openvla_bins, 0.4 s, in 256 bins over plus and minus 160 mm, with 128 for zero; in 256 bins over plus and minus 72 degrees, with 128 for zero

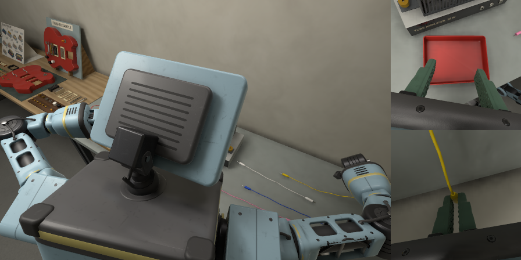R 708 290 807, 57 77 29, 55 -61 57, 9. L -203 43 908, 54 42 73, 40 64 -66, 60. Base. Camera 864, -1 -72 -70

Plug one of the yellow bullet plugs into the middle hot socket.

76 63 89 149 119 143 0 129 126 122 128 128 128 139 128 128 128
